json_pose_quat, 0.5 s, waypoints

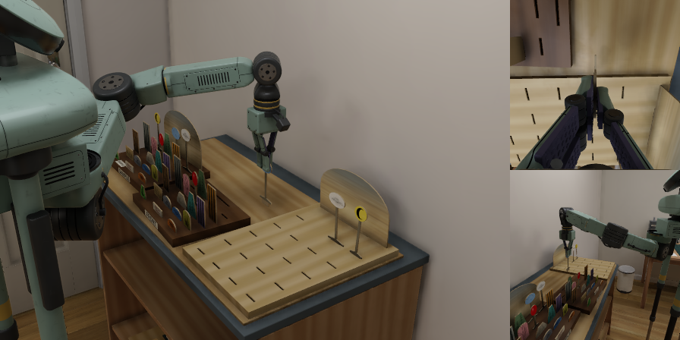R 762 15 175, 1 0 -100, 98 -18 1, 2. Base. Camera -196 -957 784, 62 66 -42, 73 -68 1
{"arm": {"position": [0.762, 0.015, 0.175], "rotation": [0.003, 0.769, 0.639, 0.003], "gripper": 0.002}, "base": [0.000, 0.000, 0.000]}

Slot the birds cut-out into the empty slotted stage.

{"arm": {"position": [0.696, 0.114, 0.179], "rotation": [0.000, 0.778, 0.629, 0.000], "gripper": 0.000}}
